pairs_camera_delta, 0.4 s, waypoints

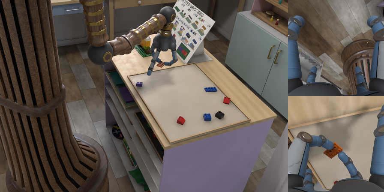R 101 -178 1686, -5 78 63, 83 38 -41, 25, tips 0 -22 163, 134 0 167, 0 22 162, -136 0 166. L -734 -250 2089, -5 78 62, 86 -28 43, 195, tips 0 110 179, 110 0 179, 0 -110 179, -110 0 179. Base. Camera 1787, 5 -78 -62

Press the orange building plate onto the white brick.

R: position x=-30 y=-97 z=+64 rotation rx=+1.1 ry=-20.4 rz=-16.1 grip=-14 thumb thumb_x=+0 thumb_y=+10 thumb_z=-6 index index_x=+3 index_y=+0 index_z=-2 middle middle_x=+0 middle_y=-15 middle_z=-10 ring ring_x=+6 ring_y=+0 ring_z=+4 | L: position x=-1 y=+0 z=+1 | base forward=+0 left=+0 turn_left=+0.1
